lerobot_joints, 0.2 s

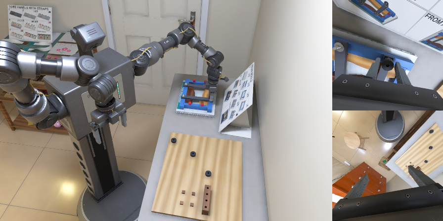R joints 162 17 -125 122 -43 53 -163, 364 -130 495, 0 0 -100, 0 100 0, 110. L joints 64 99 -98 90 -56 4 -59, 227 711 82, 0 0 -100, 64 -77 0, 41. Torso joints 798. Base. Camera 1041 -512 1282, -52 52 -67, 71 70 -1
{"right_j1.pos": 161.7, "right_j2.pos": 16.6, "right_j3.pos": -124.8, "right_j4.pos": 122.0, "right_j5.pos": -42.8, "right_j6.pos": 52.6, "right_j7.pos": -163.2, "right_grip.pos": 100, "left_j1.pos": 64.1, "left_j2.pos": 99.1, "left_j3.pos": -97.8, "left_j4.pos": 90.0, "left_j5.pos": -56.5, "left_j6.pos": 4.2, "left_j7.pos": -58.7, "left_grip.pos": 37, "t1.pos": 798.2, "forward.pos": 0.0, "left.pos": 0.0, "turn_left.pos": 0.0}

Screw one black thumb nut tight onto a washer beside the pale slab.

{"right_j1.pos": 161.6, "right_j2.pos": 16.6, "right_j3.pos": -124.8, "right_j4.pos": 122.1, "right_j5.pos": -42.7, "right_j6.pos": 52.5, "right_j7.pos": -163.2, "right_grip.pos": 100, "left_j1.pos": 64.8, "left_j2.pos": 99.2, "left_j3.pos": -98.4, "left_j4.pos": 90.0, "left_j5.pos": -56.5, "left_j6.pos": 4.0, "left_j7.pos": -28.3, "left_grip.pos": 37, "t1.pos": 798.3, "forward.pos": 0.0, "left.pos": 0.0, "turn_left.pos": 0.0}
